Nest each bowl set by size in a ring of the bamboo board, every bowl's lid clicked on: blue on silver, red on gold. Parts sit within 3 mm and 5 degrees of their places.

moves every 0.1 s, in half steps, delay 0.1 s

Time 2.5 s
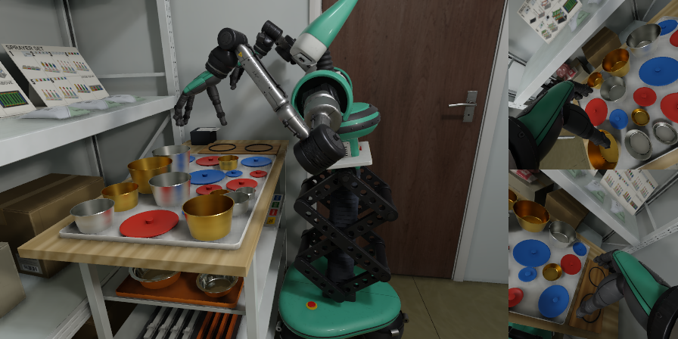C519 R492526573500600500404500528096t515488623i521606624m504606625r487607622l472604602e541491647 L464540464499600500596501472096t515512623i521394624m504394625r487393622l472396602e537555431

hold
B500502501
B500506505
B500513509
B500519514
B499526519
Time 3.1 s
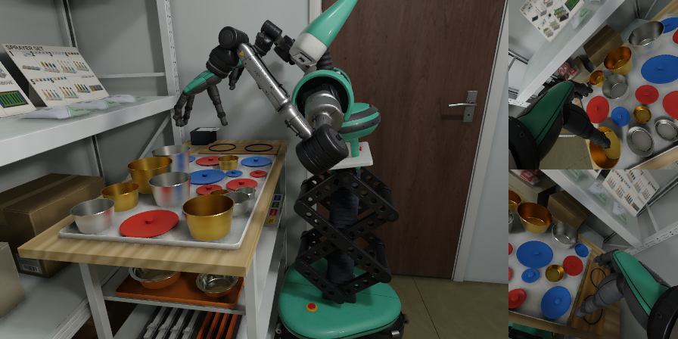C519 R491526567500600500403500526096t515488623i521606624m504606625r487607622l472604602e537491641 L465540457499600500597501474096t515512623i521394624m504394625r487393622l472396602e538555425

B499532524
B499538528
B499543532
B498548535
B497552538
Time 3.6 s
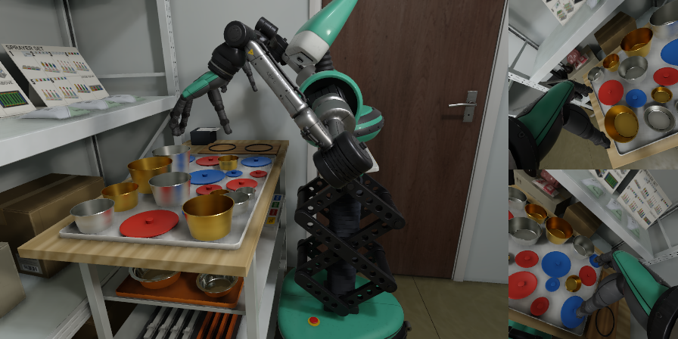C519 R485526538500600500401500516096t515488623i521606624m504606625r487607622l472604602e523491617 L470540426499600500599501484096t515512623i521394624m504394625r487393622l472396602e546555402

B497555541
B497558543
B497560544
B497561545
B497561545
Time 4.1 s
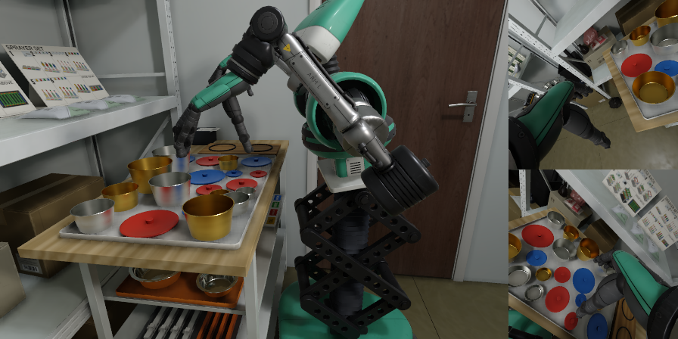C519 R482526494500600500400500501096t515488623i521606624m504606625r487607622l472604602e508491579 L485540381499600500600501500096t515512623i521394624m504394625r487393622l472396602e563555370

B497560545
B497559544
B498558543
L501498502 B498555541
B498552538
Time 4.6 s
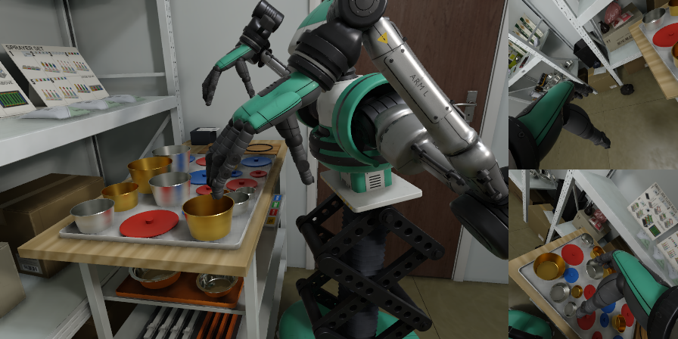C519 R486526450500600500401500485096t515488623i521606624m504606625r487607622l472604602e498491538 L506540339499600500599501515096t515512623i521394624m504394625r487393622l472396602e585555340

B498548535
B498543532
B499537528
B499532524
B500526519
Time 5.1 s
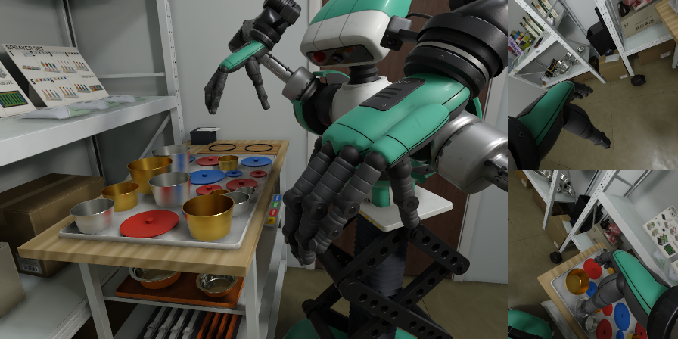C519 R492526420500600500403500475096t515488623i521606624m504606625r487607622l472604602e495491508 L525540312499600500597501526096t515512623i521394624m504394625r487393622l472396602e603555321

B499520515
B500513510
B500507505
hold
hold
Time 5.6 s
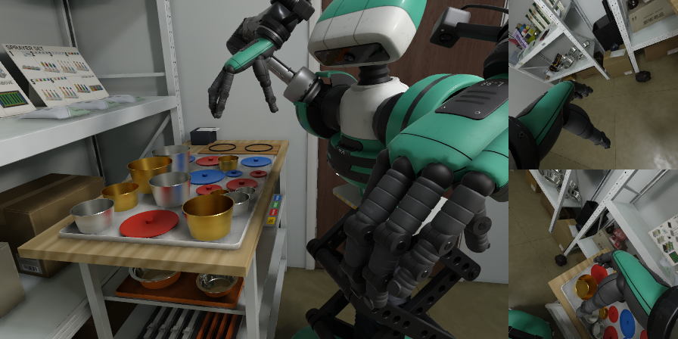C519 R495526411500600500404500472096t515488623i521606624m504606625r487607622l472604602e495491500 L531540304499600500596501529096t515512623i521394624m504394625r487393622l472396602e609555316

hold
hold
hold
hold
Ri501500500r500495501
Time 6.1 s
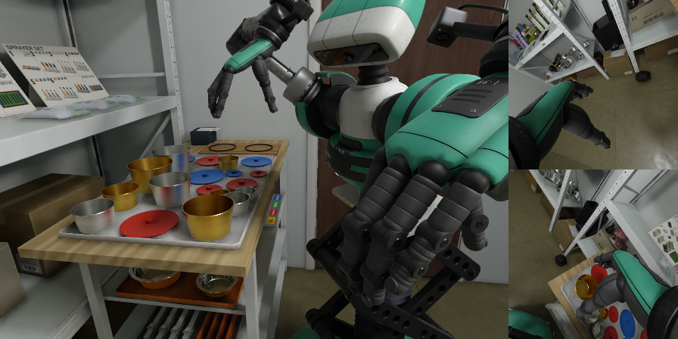C519 R495526411500600500404500472096t515488623i521606624m504606625r487607622l472604602e495491500 L530540304499600500596501529096t515512623i521394624m504394625r487393622l472396602e609555316

Rm501500500r500472499l501485506
Ri502500500m502500500r501440477l505454502
Rr502443452l507438477
Rr506470449l506455454
Rr502494471l504484459
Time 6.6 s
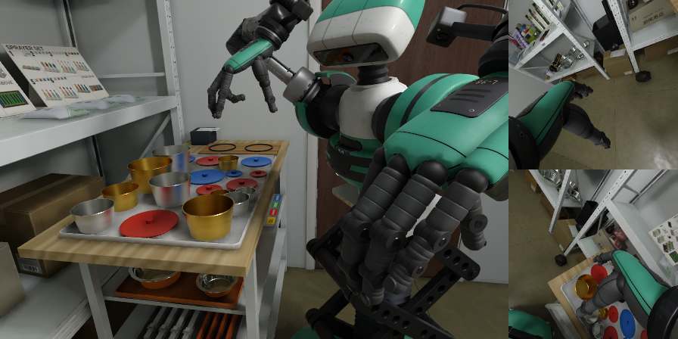C519 R495526411500600500404500472096t515488623i523605624m506606625r490540577l478539581e495491500 L530540304499600500596501529096t515512623i521394624m504394625r487393622l472396602e609555316

Rr500500490
Rr500500497l501500495
Rl501501498
R502500499499500498500
R507504495495502493500
R513506491490506490500e499500503
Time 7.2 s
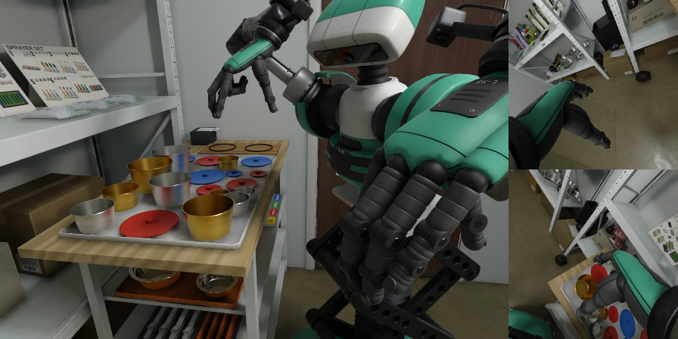C519 R495526411501600499404500472096t515488623i523606624m506606625r491540566l479539560e495492500 L530540304499600500596501529096t515512623i521394624m504394625r487393622l472396602e609555316

R519510489486510483500e501500504
R526510485483512478500e502500506
R532512483480514470500e500504507
R539512479477520463500e498504508
R544510475475524456500e498504508
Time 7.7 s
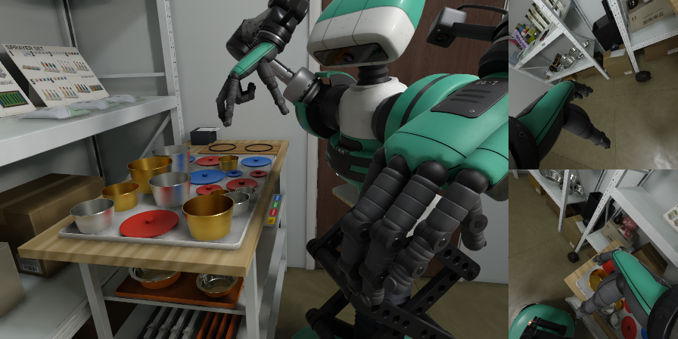C519 R502529407519597484403515481096t515488623i523606624m506606625r491540566l479539560e495492501 L530540304499600500596501529096t515512623i521394624m504394625r487393622l472396602e609555316

R550506473473530450500e497506509
R554502473472534444500e499506513
R557494471472540437500e498506516
R557486471473546429500e498508516
R556478469478552421500e496510515
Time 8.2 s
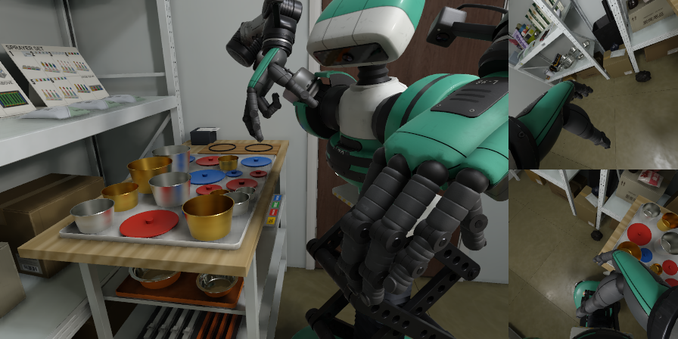C519 R517529398550572452418557499096t515488623i523606624m506606625r491540566l479539560e495493504 L530540304499600500596501529096t515512623i521394624m504394625r487393622l472396602e609555316

R553470468482558413500e496510512
R546460468485562406500e498510516
R537454470489566399500e499510520
R527448472496568391500e498512518
R514442474502568385500e497512517
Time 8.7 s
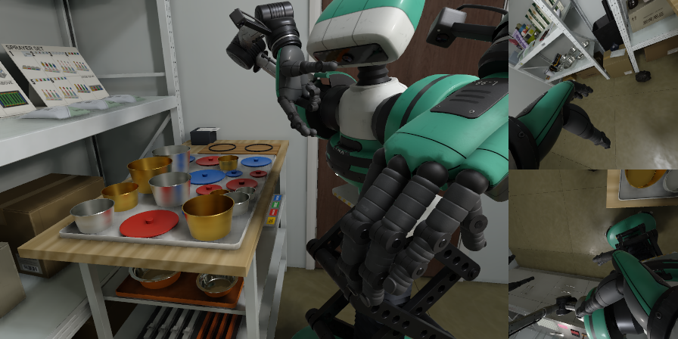C519 R529518389550518415490598515096t515488623i523606624m506606625r491540566l479539560e495495508 L530540304499600500596501529096t515512623i521394624m504394625r487393622l472396602e609555316

R502440474507568379500e496514519
R487440477511568371500e499512520
R475446481515566366500
R462450483516562361500
R452456482516560353500
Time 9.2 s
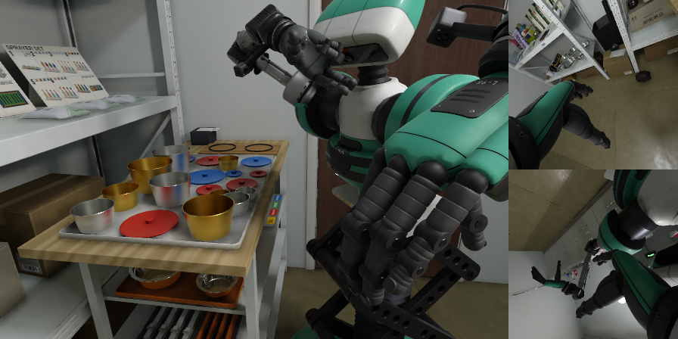C519 R525502382496501400588548497096t515488623i523606624m506606625r491540566l479539560e495498512 L530540304499600500596501529096t515512623i521394624m504394625r487393622l472396602e609555316

R439464481516560349500
R431476477512560354500
R429496474508560369500
R430520475507560389500
R433540483510560404500
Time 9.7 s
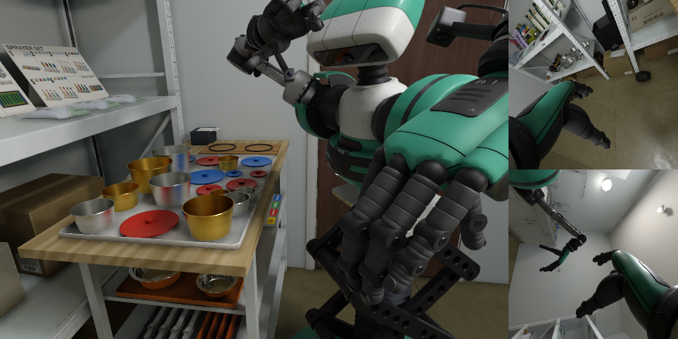C519 R508498376469539413563440451096t515488623i523606624m506606625r491540566l479539560e493499512 L530540305499600499596501529096t515512623i521394624m504394625r487393622l472396602e609555316

R437560492512560412500
R445576504515560419500e486508476
R452586515520560426500e486510476
R462592526523560434500
R472596536525558441500
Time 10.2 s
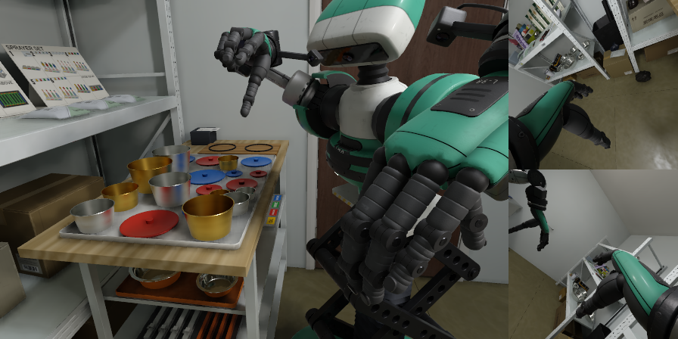C519 R493517377471573437478431430096t515488623i523606624m506606625r491540566l479539560e490501507 L530540304499600499596501529096t515512623i521394624m504394625r487393622l472396602e609555316

R480594545527556448500
R490590553529554454500e493502478
R499584559529550461500e493504478
R506574562531546467500e494502480
R507564560530542473500e495502482
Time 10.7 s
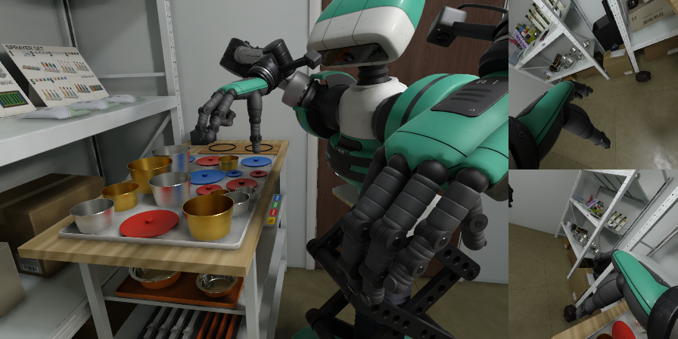C519 R490541391485593467425468442096t515488623i523606624m506606625r491540566l479539560e489502502 L530540304499600500596501529096t515512623i521394624m504394625r487393622l472396602e609555316

R511554558529538478500e495502482
R512546557526532482500e498502482
R513534551524526486500e498500487
R513528544522522490500e498500487
R510520537519518492500e498500487
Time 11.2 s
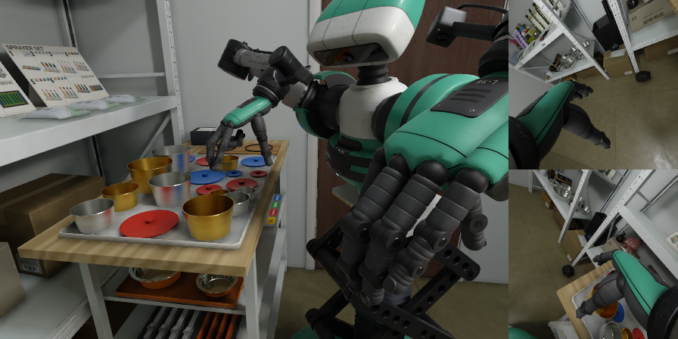C519 R493553406497600491407494464096t515488623i523606624m506606625r491540566l479539560e488503499 L530540304499600500596501529096t515512623i521394624m504394625r487393622l472396602e609555316

R508514526514514495500e499498491
R505508518509508496500e498502494
R504506509506504498500e498502497
R501500504
hold
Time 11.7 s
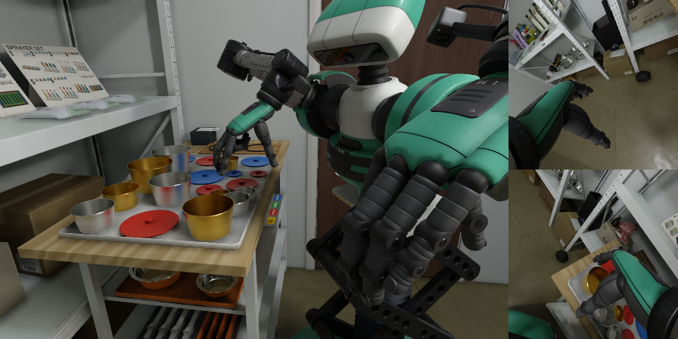C519 R495556411500600500404500472096t515488623i523606624m506606625r491540566l479539560e487503498 L530540304499600500596501529096t515512623i521394624m504394625r487393622l472396602e609555316

hold
R500500500
R493496505500498500500t500504501i500493501m500496500
R480488516500492500500t500510501i500487501m500490500
R459482535500486500500t500511501i500486500m500488500
R437486557500480500500t500513500i500489500m500488500
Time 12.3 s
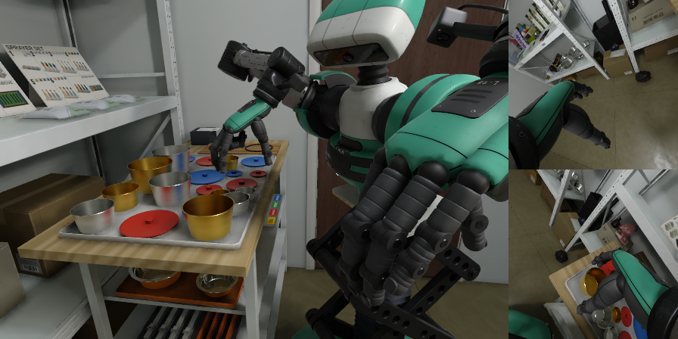C519 R491554414500600500406500467083t515497624i523592625m506597625r491540566l479539560e488505504 L530540304499600500596501529096t515512623i521394624m504394625r487393622l472396602e609555316

R424492576501478497500t500512500i500488500m500488500
R422498587501476497500t500512500i501487500m500488500e535552622
R429500594500474500500t500513500i500488500m500488500e549554619
R441502598500474500500t500511500i500495500m500488500e561556614
R453506605500474500500t500504500i500496500m500495500e572558606
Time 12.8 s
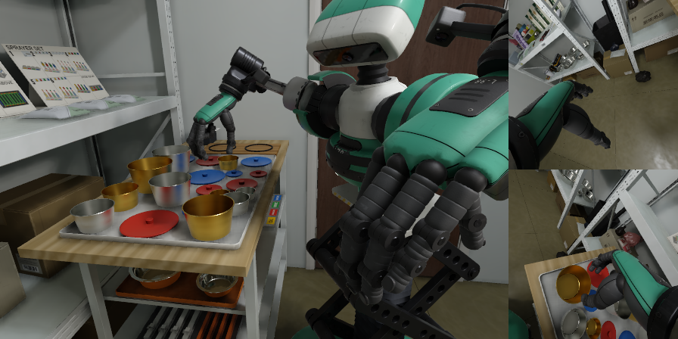C519 R472554437500600500415500448045t515516624i523575625m506577625r491540566l479539560e497518534 L530540305499600500596501529096t515512623i521394624m504394625r487393622l472396602e609555316

R462506608499474498500t500502500i500498500m500496500
R473506613499474498500t500499500i500499500m500499500
R487510616500474500500t500510498i500495499m500494498r500500498l500500499
R498512615500474500500t500503500i501500500m500499500r499500500l500499500
R510514614502474499500t500509499i500496499m500496499r500500499l500500499
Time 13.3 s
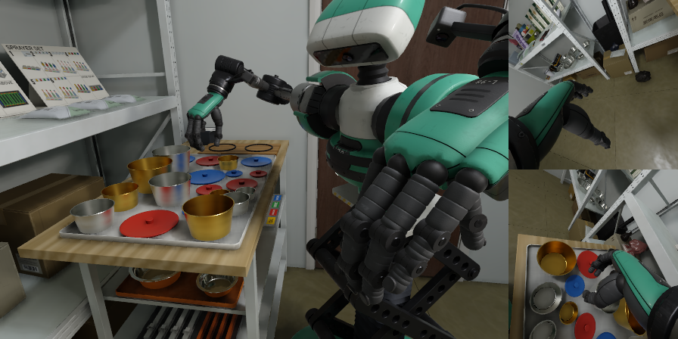C519 R466556466500600500428499430033t515523624i524571625m506571624r490540565l479539559e521532555 L530540305499600500596501529096t515512623i521394624m504394625r487393622l472396602e609555316

R519516613501472497500t500497501i500502501m500502501r500500501l500500501
R528520612500472500500e605546530
R535522609500474500500e602550515
R543526606499474498500i500501500e598548508
R548526603501472497500l500500499e590542501
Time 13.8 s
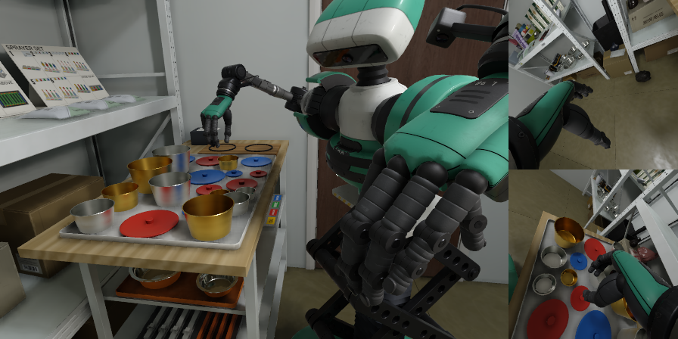C519 R474561494499600499446499416038t515520625i524573626m506573625r490540566l479539560e548544561 L530540304499600500596501529096t515512623i521394624m504394625r487393622l472396602e609555316

R551534600501472497500e586540495
R554536597502474499500e579540488
R556540593502474499500
R558546589501474497500
R560558585501474497500
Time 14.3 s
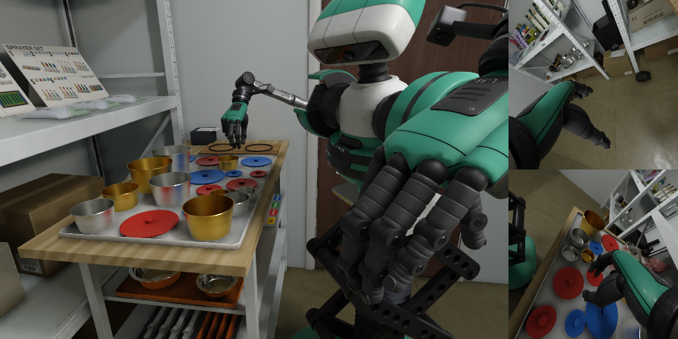C519 R488571518499600500466499406038t515520625i524573626m506573625r490540566l479539559e569553558 L530540305499600500596501529096t515512623i521394624m504394625r487393622l472396602e609555316

R556566578501472497500e551522480
R549578566502472499500e544522480
R538582549502476499500e529510485
R523574530502482499500e521486495
R512556514501486497500e509478503
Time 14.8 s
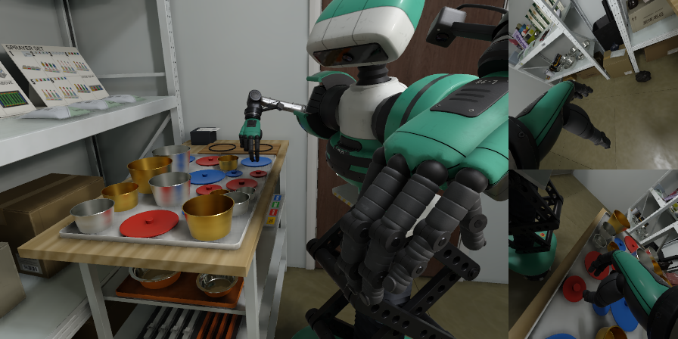C519 R499590533499600500486500401038t515520625i524573626m506573625r490540566l479539559e580556553 L530540305499600500596501529096t515512623i521394624m504394625r487393622l472396602e609555316

R505528504e499480506
Re499490503
R500500500
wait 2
R500502500
R500506500
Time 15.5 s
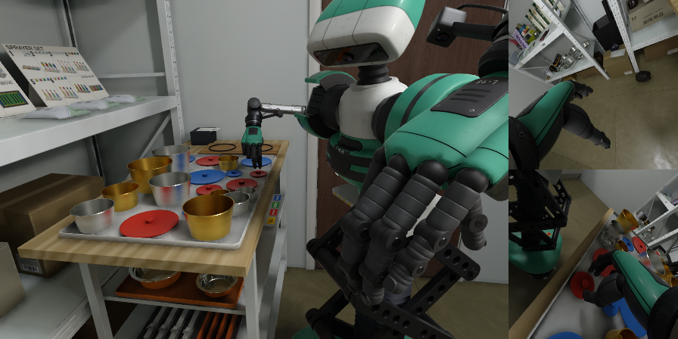C519 R499594534500600500489500401038t515520625i524573626m506573625r490540566l479539559e580554554 L530540305499600500596501529096t515512623i521394624m504394625r487393622l472396602e609555316

R500510500
R497510499
R497510499
R500512500
R500512500
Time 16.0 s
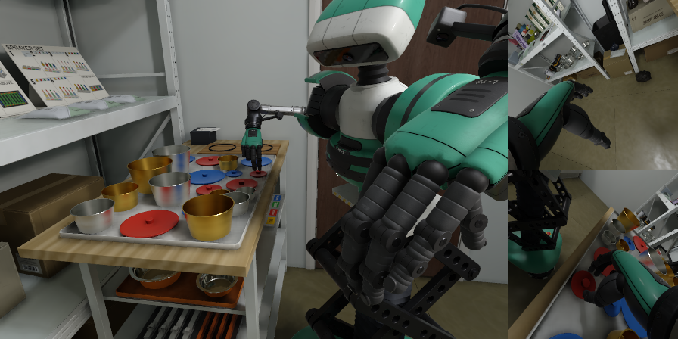C519 R499597534500600500489500401038t515520625i524573626m506573625r490540566l479539559e580554554 L530540304499600500596501529096t515512623i521394624m504394625r487393622l472396602e609555316

R500512500
R500512500
R500512500
R500512500
R500510500
